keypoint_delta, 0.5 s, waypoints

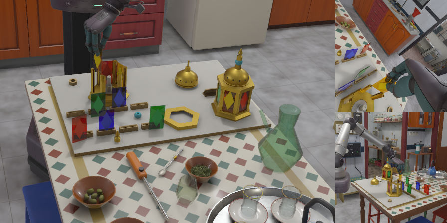R -171 823 1578, -8 100 -5, -70 -10 -71, 0, tips 15 39 124, 24 53 125, 6 52 125, -10 42 56, -22 42 51. Camera 1039, 4 55 83, 100 -8 0

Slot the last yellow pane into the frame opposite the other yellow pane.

R500543500502501504496500498t501514495i498494498m499493497r500500500l500500500
